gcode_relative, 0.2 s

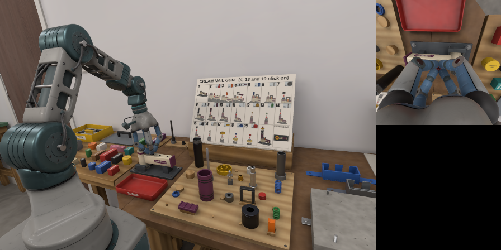R 537 114 88, -2 -12 -99, 77 63 -10, 7, tips 0 -12 157, 13 0 157, 0 13 157, -13 0 157. Base. Camera -156 -351 446, 88 37 -31, 35 -93 -11

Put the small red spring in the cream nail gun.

G91 G1 X0.1 Y0.3 Z-1.5 A0.0 B0.0 C0.0 S0.0
